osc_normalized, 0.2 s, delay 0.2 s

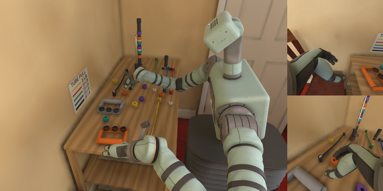R 617 -340 111, 60 12 -79, 13 -99 -5, 45, tips 13 11 105, 18 68 106, 3 69 105. L 477 275 222, 30 -66 -69, -91 -41 0, 42, tips 12 -12 104, 18 -66 105, 4 -67 105. Base. Camera 290 744 773, 15 -82 -55, -98 -18 -1

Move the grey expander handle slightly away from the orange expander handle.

[0.000, -0.002, -0.001, 0.000, 0.000, 0.000, -0.11, 0.000, 0.000, 0.000, 0.000, 0.000, 0.000, 0.000, 0.000, 0.000, 0.001, -0.002, 0.000, 0.000, 0.000, 0.000, -0.04, 0.000, 0.000, 0.000, 0.000, 0.000, 0.000, 0.000, 0.000, 0.000, 0.008, 0.049, 0.002]
